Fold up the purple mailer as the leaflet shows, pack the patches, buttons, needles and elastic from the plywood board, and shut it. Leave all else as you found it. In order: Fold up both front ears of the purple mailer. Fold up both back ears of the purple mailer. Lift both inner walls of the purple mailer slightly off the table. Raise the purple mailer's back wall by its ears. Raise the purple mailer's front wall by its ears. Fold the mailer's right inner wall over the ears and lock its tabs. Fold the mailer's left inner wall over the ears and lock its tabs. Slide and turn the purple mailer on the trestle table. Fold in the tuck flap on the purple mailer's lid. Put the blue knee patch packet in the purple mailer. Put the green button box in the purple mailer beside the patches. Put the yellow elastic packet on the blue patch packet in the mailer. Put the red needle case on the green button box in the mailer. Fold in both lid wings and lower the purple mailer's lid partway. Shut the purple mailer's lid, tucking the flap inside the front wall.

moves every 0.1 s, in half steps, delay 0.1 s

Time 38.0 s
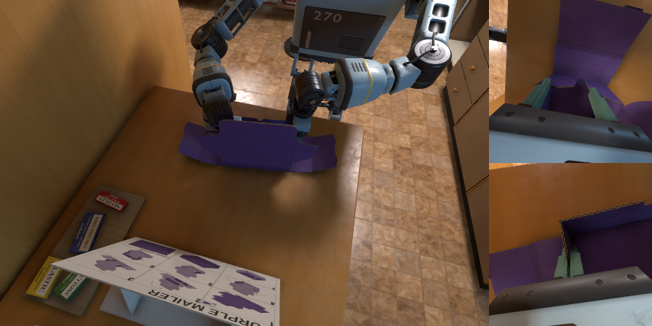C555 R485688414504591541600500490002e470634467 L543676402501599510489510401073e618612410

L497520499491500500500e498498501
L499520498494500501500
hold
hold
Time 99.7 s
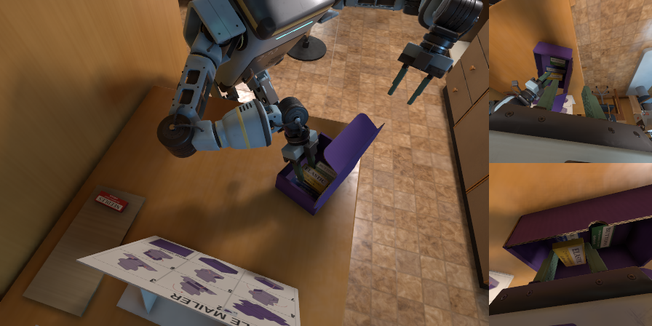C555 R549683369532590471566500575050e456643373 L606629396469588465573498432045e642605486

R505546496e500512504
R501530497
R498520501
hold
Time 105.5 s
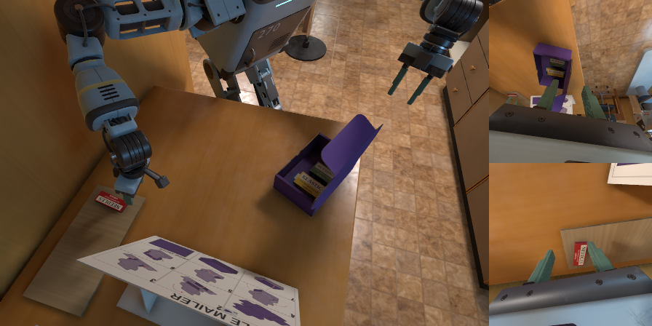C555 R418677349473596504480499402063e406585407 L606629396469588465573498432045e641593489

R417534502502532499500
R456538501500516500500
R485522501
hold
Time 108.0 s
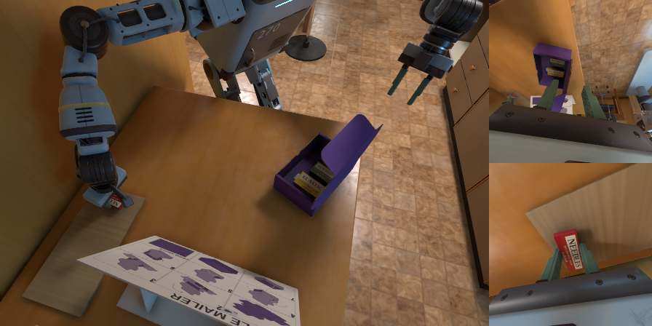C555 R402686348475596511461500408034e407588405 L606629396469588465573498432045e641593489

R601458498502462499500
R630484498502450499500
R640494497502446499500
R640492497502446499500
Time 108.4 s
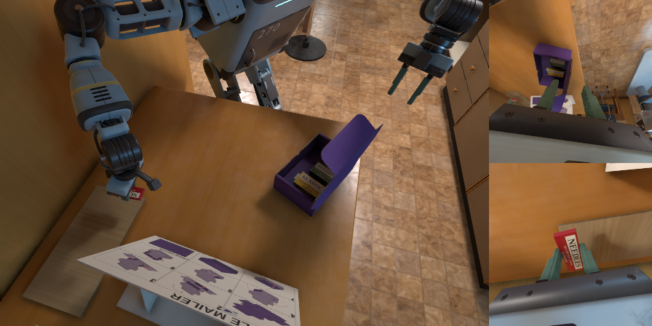C555 R422676348473596504487501401034e406585407 L606629396469588465573498432045e641593489

R641492499502446499500
R639492498502448499500
R642494496502446499500
R642494496500446500500
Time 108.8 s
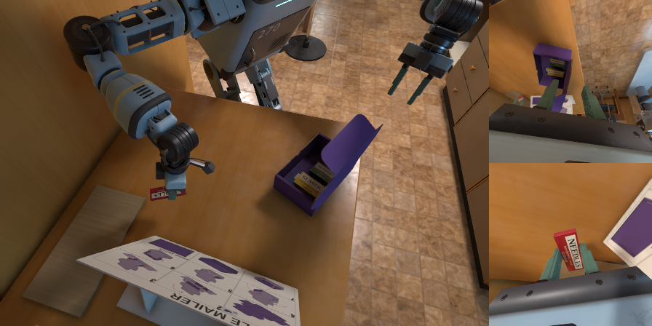C555 R452674348474596494527502404034e411595399 L606629396469588465573498432045e641593489

R643492498500446500500
R641490499500448500500e575572449
R641492499502448499500e585562451
R643492498502446499500e595554453
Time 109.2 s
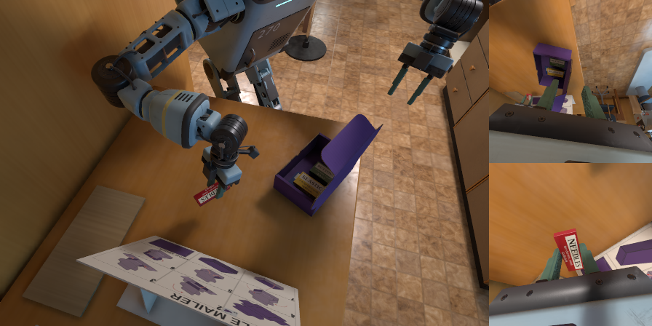C555 R483672348478596485563502422034e425612388 L606629396469588465573498432045e641593489

R641494499500446500500
R639492502499446498500
R634494511501444497500
R621496522501442497500
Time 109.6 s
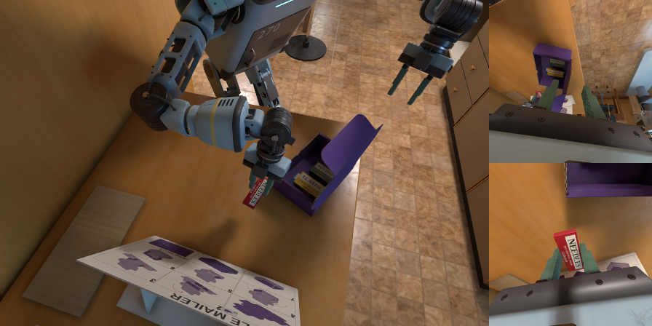C555 R514671348486597478589502454034e447623379 L606629396469588465573498432045e641593489

R600498534500440500500
R579502544500440500500e543504493
R570504553501440497500e531502496
R565504558501440497500e530504499
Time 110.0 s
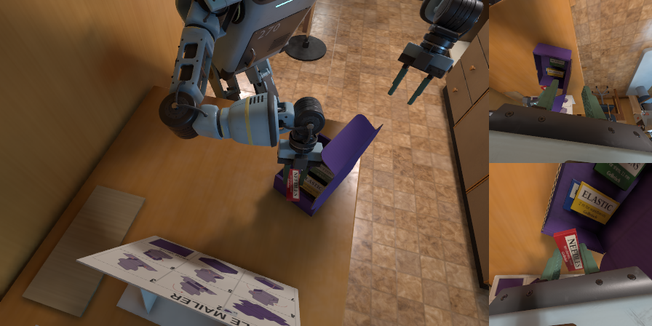C555 R537670356497597475600502498034e462626376 L606629396469588465573499432045e641593489

R563504558502440499500
R562504559502440499500
R564504560502440499500
R561504557502442499500
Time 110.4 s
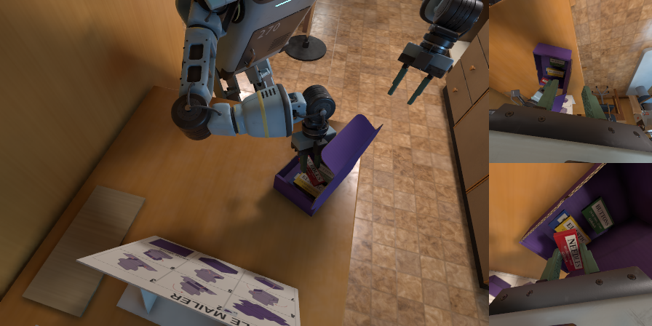C555 R551671369510597477591501542034e469628376 L606629396469588465573498432045e641593489

R554504554502448499500
R540502538500462500500
R520502519500480500500
hold
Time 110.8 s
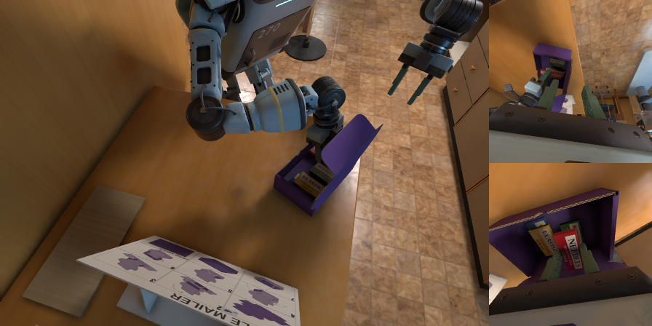C555 R562672380517597483569501573034e477629376 L606629396469588465573498432045e641593489

hold
hold
hold
hold
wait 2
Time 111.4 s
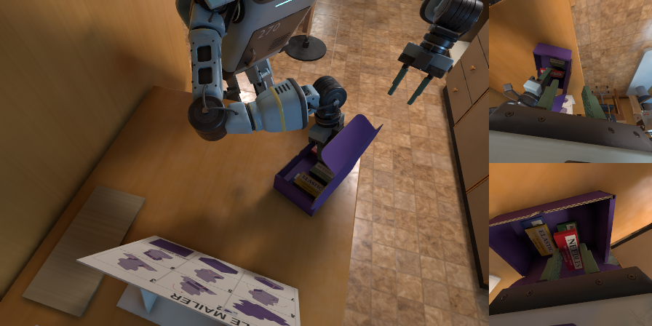C555 R563672380518597484567500575034e478629376 L606629396469588465573498432045e641593489

R497528499
R499558498e492518506
R502576495e495524509
R507576492e499526512
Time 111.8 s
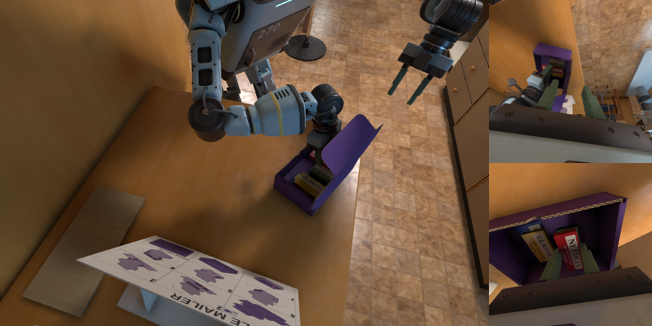C555 R563680380517597484567500574034e477631377 L606629396469588465573499432045e641593489

R506562495
R502540499
R500520500
hold
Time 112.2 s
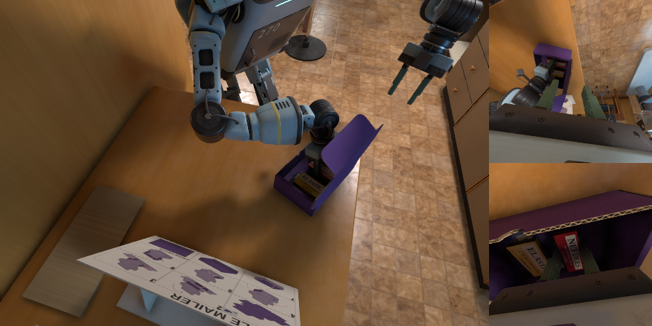C555 R564690379519597483567500574034e477636379 L606629396469588465573498432045e641593489

hold
R496514502501500502513
hold
hold
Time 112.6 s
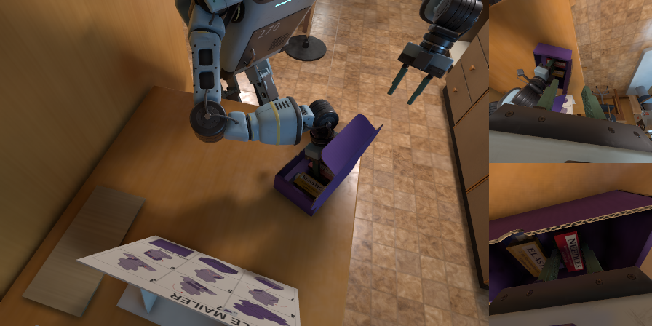C555 R564690379519597483567500574045e477636379 L606629396469588465573498432045e641593489

hold
R496510502
R492484506 L499502498
R485452511 L498506496
R479410508500496500500 L496506497
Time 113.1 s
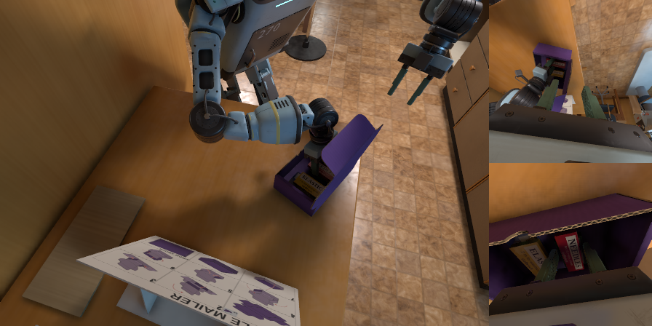C555 R563688380518597484567500574047e476636379 L606630396469588465573499432045e641594489

R466394498500488500500 L496506497501500502500
R446408466502472495500 L496506497
R425430432503458492500e396440490 L497508495
R411444412503450492500 L496508495
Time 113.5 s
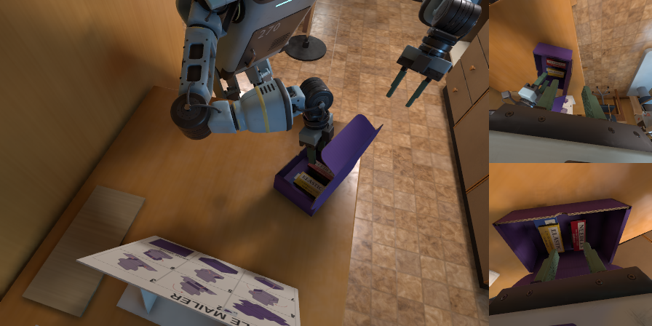C555 R553668375523597487555498584047e468627376 L606631396468588465573499432045e640594489

R411450407503446492500 L496506497501498502500
R413452406502444490500 L498506496
R419452410502444490500 L498506496
R439454414502442490500 L498508496
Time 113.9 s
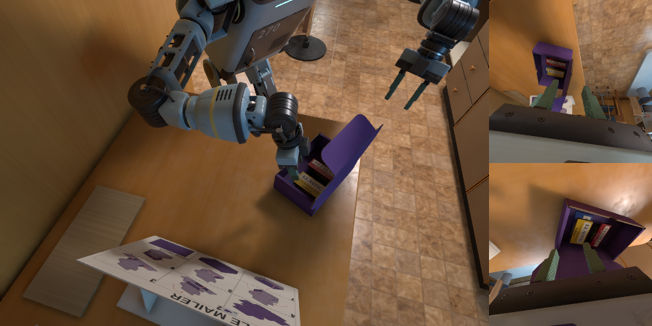C555 R535657355532595500518494598047e446616377 L605633395468588465574500433045e640595488

R467454418501438488500 L498508496
R503458428501436488500 L498508496503500501500
R530460437502436490500 L498506496
R540466450500442491500 L498506496
